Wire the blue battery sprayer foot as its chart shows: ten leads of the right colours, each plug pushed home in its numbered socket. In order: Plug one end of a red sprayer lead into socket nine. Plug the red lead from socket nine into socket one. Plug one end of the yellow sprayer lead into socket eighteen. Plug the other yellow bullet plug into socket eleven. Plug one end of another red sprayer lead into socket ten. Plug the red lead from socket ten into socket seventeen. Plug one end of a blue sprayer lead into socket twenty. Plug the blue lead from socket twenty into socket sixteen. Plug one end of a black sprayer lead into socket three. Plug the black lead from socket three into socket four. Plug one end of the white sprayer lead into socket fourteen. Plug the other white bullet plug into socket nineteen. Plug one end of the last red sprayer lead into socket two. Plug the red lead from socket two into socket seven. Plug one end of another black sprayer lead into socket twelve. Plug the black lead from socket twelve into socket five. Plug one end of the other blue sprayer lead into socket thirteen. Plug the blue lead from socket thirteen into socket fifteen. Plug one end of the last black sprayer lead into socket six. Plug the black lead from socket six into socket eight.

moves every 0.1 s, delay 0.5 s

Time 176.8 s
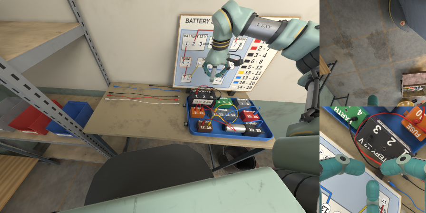C551 R561581366522597504403522493023t500481633i517510633m483510632e605531317 L395552264500600500598500518142t500582647i571459647m429459647e355530220 E490550

R445564499501496488500e426533518
R461568499501497488500
R477566499501497490500
R490557499501498493500
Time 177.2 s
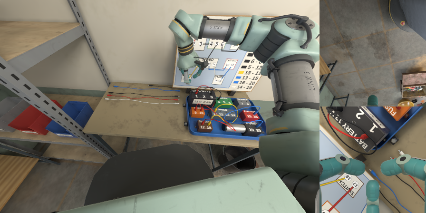C551 R534585366536593506407536490023t500481633i517510633m483510632e579528330 L395552264500600500598500518142t500582647i571459647m429459647e355530220 E490550

R497545498
R501529498
hold
hold
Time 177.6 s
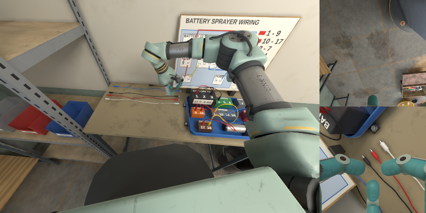C551 R517604366548587508414549486023t500481633i517510633m483510632e556537336 L395552264500600500598500518142t500582647i571459647m429459647e356530220 E490550

hold
R501499499500500500500
hold
R506504500
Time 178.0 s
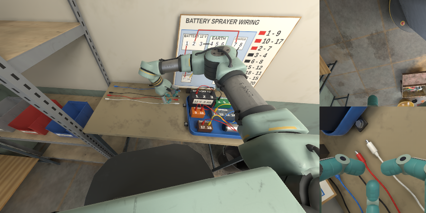C551 R516618366552585509416553485023t500481633i517510633m483510632e549547338 L395552264500600500598500518142t500582647i571459647m429459647e356530220 E490550

R514513502
R521521503
R523525503500499500500
R519523502
R513519500
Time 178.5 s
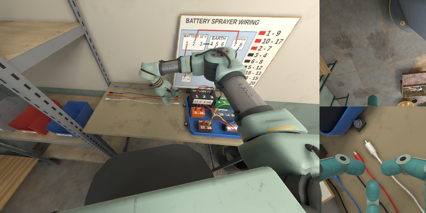C551 R516619366552585509416553485023t500481633i517510633m483510632e549548338 L395552264500600500598500518142t500582647i571459647m429459647e356530220 E490550

R508515500
R504513499
R503511499
hold
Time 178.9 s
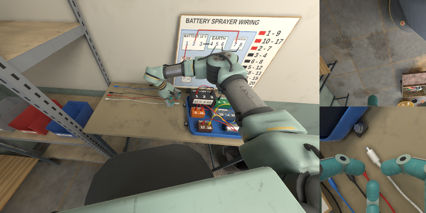C551 R521625367552585509417553485023t500481633i517510633m483510632e552552338 L395552264500600500598500518142t500582647i571459647m429459647e356530220 E490550

hold
hold
Rt500506499i496498500m504498500
hold
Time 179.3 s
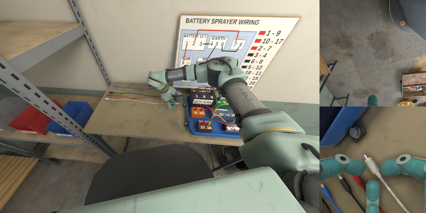C551 R523631367552585510417553485023t500481633i517510633m483510632e554556338 L395552264500600500598500518142t500582647i571459647m429459647e356530220 E490550

Rt500505500
Rt500504500i496498500m504498500
Rt500504500i496498500m504498500
Rt500501500i496498500m504498500
Rt500498500i496498500m500501500
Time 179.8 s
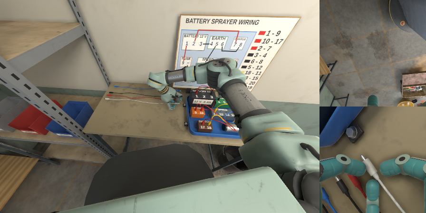C551 R523632368552585510417553485021t500482633i516509632m484509632e554557338 L395552264500600500598500518142t500582647i571459647m429459647e356530220 E490550

Ri496498500m499501500
Rt500501500i499499499m502499499
Rt500504498i497498497m505497497
Rt500504499i498499498m504498498
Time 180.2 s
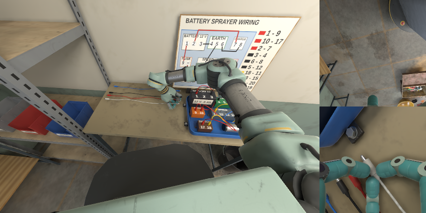C551 R524632368552585510417553485009t500488632i511506632m488506633e555557338 L395552264500600500598500518142t500582647i571459647m429459647e356530220 E490550

hold
Rt500501500i497499498
Ri497499497m504498497
hold
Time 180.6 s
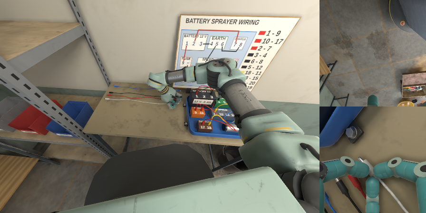C551 R524632367552585510417553485008t500487632i509505633m489506632e554557338 L395552264500600500598500518142t500582647i571459647m429459647e356530220 E490550

hold
hold
hold
R502500500
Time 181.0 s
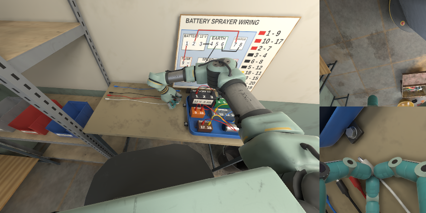C551 R524632367552585510417553485006t500489631i509505632m489506632e554557338 L395552264500600500598500518142t500582647i571459647m429459647e356530220 E490550

Ri498500499m504499497
hold
hold
R502495499t500501500i496499498m506498496
R502490499
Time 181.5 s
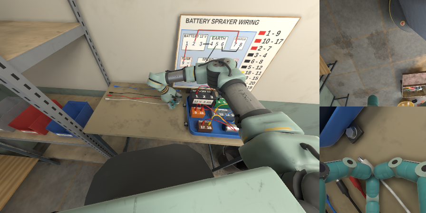C551 R524632367552585510417553485006t500489631i509505631m490506632e554557338 L395552264500600500598500518142t500582647i571459647m429459647e356530220 E490550

R502482499
R501476499m505499497
R501472499t500502499i496498498m503498498
R501472499
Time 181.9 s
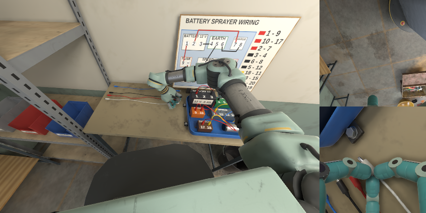C551 R524632368552585510417553485006t500489631i509505631m490506632e554557338 L395552264500600500598500518142t500582647i571459647m429459647e356530220 E490550

R501479499
R501487499m504498498
hold
hold
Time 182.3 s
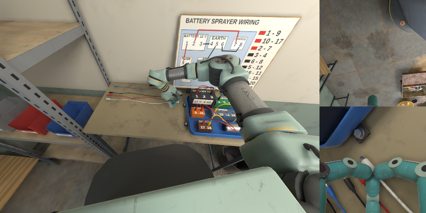C551 R524627367552585510417553485005t500489631i509505632m491505631e555554338 L395552264500600500598500518142t500582647i571459647m429459647e356530220 E490550

hold
R502484499499500504500
R502467499499500509500
R503446499498500515500
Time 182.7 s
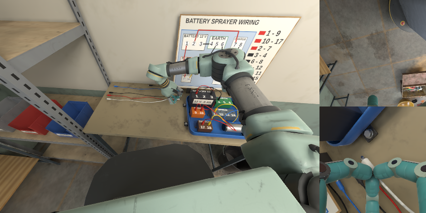C551 R524621368552585510417553485004t500490631i509505632m491505632e556549338 L395552264500600500598500518142t500582647i571459647m429459647e356530220 E490550

R504433495497500519500
R511432480496500522500
R521438464496500523500t500502499i496498497m505498497
R539453453496501524500i495497496
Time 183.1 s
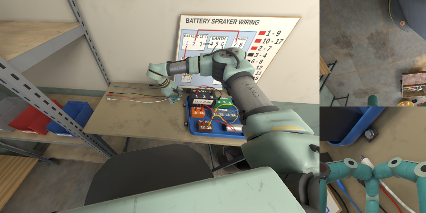C551 R524619367551586509416552484004t500490631i509505632m491505632e556549337 L395552264500600500598500518142t500582647i571459647m429459647e356530220 E490550

R556467451496501524500t500503499i494497496m506497496
R572480457495501524500
R581489464495500524500
R586497472495500525500
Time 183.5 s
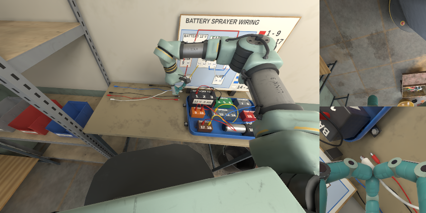C551 R525600365533594507407533483004t500490631i509505632m491505632e568539335 L395552264500600500598500518142t500582647i571459647m429459647e356530220 E490550

R588503478495500525500
R589508483495500525500
R589512487496500524500
R587519490496500524500
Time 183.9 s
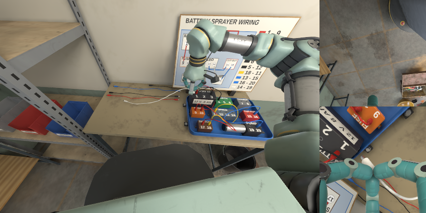C551 R540590351507600503402508483004t500491631i509505632m491505632e596538324 L395552264500600500598500518142t500582647i571459647m429459647e355530220 E490550

R583526492496500523500i495497496m505497496
R570536494497500519500t500502499i496498497m504498497
R555542495498500515500
R534543497499500509500
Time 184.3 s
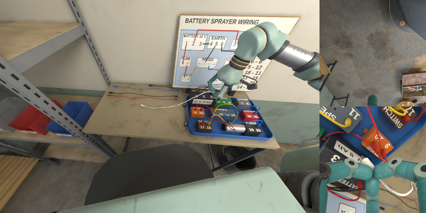C551 R566591344480598497404480483004t500491631i509505632m491505632e624547300 L395552264500600500598500518142t500582647i571459647m429459647e355530220 E490550

R519538498
R507526498
hold
hold
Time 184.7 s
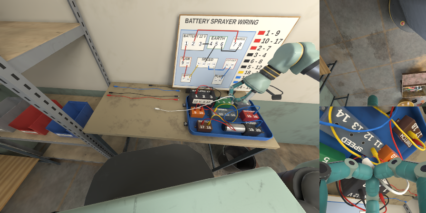C551 R591600342457590493411456484004t500491631i509505632m491505632e635552280 L395552265500600500598500518142t500582647i571459647m429459647e355530221 E490550

hold
R500499499
hold
R500500500i495497497m505497497
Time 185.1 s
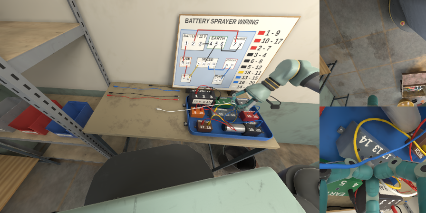C551 R597611342452587492414451484004t500491631i509505632m491505632e636554277 L395552265500600500598500518142t500582647i571459647m429459647e355530221 E490550

R500502500500500499500
R500504500
R500505499
R500505499
R500504499
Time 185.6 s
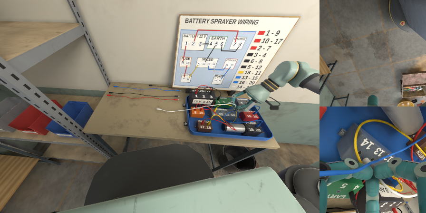C551 R597612341452587492414451485004t500491631i509505632m491505632e637554277 L395552265500600500598500518142t500582647i571459647m429459647e355530221 E490550

R500504499
hold
R501502499
R503502499t500503499i494497496m506497496
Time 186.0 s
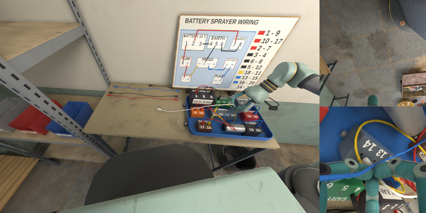C551 R598613342453588492414452485003t500491631i509504633m491504633e636555277 L395552265500600500598500518142t500582647i571459647m429459647e355530221 E490550

R504502500i493496495m507497495
R505502500t500504498i492496494m508496494
R505502500
R506502500
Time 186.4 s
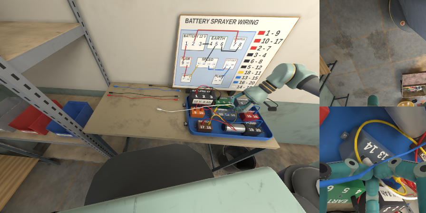C551 R598615342453588492414452485003t500491631i509505633m491505633e636555277 L395552265500600500598500518142t500582647i571459647m429459647e355530221 E490550

R505502500500500497500
R503502499501500492500
R501502499502500487500
R499501498503500482500
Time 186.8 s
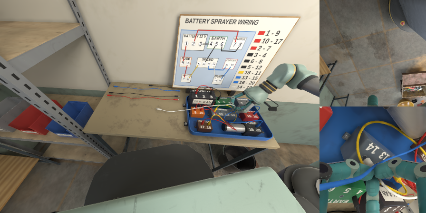C551 R599615342452588492414452484002t500493630i509505632m491505632e637555277 L395552265500600500598500518142t500582647i571459647m429459647e355530221 E490550

R498501498503500479500
R498501498504500476500
R498502499504500475500
R498502499505500473500
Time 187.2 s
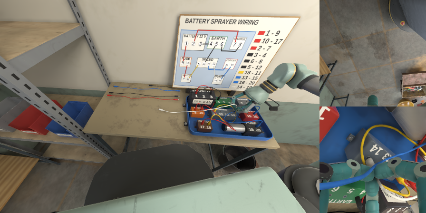C551 R600615342456589493412455484002t500493630i509505632m491504632e636555278 L395552265500600500598500518142t500582647i571459647m429459647e355530221 E490550

R498502499504500477500
hold
hold
hold
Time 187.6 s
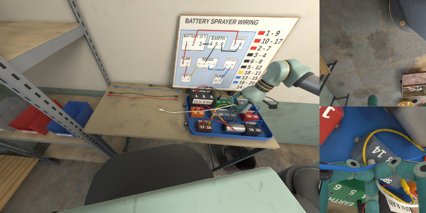C551 R600615342476597496404476483002t500493630i509504632m491504632e636554278 L395552265500600500598500518142t500582647i571459647m429459647e355530221 E490550

R501502499500500499500
hold
Rt500505497i490495494m510496494
R500503498t500508494i485493489m515493489
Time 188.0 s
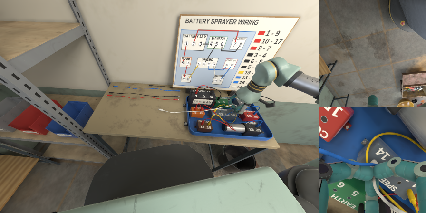C551 R600615342498600500402499482002t500492631i509504632m491504632e635554281 L395552265500600500598500518142t500582647i571459647m429459647e355530221 E490550

R500504498t500510493i483491486m517491486
R500505498m518491486
R501507498
R502508498
R502510498
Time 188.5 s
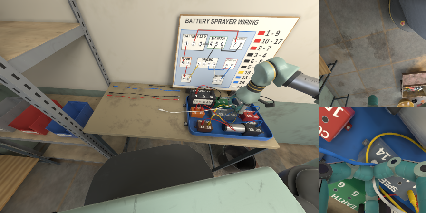C551 R600615342500600500402500482002t500492631i509504632m491504632e635554281 L395552265500600500598500518142t500582647i571459647m429459647e355530221 E490550

R503510498
R503510499
R503508499
hold
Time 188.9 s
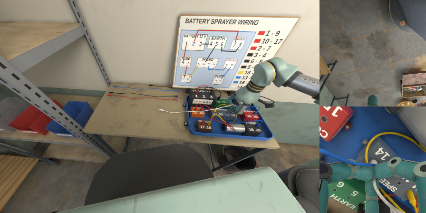C551 R599615342500600501402500482002t500493631i509504632m491504632e635554281 L395552265500600500598500518142t500582647i571459647m429459647e355530221 E490550

hold
hold
R502504499t500510493m517491486
R502500499t500505496i488494491m512494491
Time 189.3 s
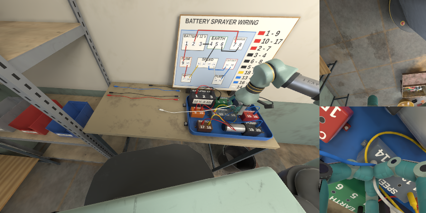C551 R600616342500600501402500482002t500493631i509504632m491504632e635554281 L395552265500600500598500518142t500582647i571459647m429459647e355530221 E490550

R501498499t500496500i499500497m501500497
Rt500489502i507505500m494505500
R501496499t500488503i508506501m492506501
R502492499t500491502i509507502m491506502
R504480500i504503501m496503501
